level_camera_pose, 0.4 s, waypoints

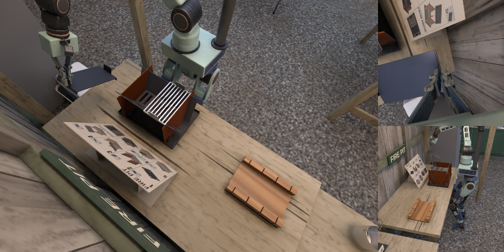R -453 612 487, -25 92 -31, -53 -40 -75, 3. Base. Camera 906, 5 90 44, 100 -6 0
R387653372475592469447460425003 B500500500

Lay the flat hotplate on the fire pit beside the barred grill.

R417643372477593470447462424000
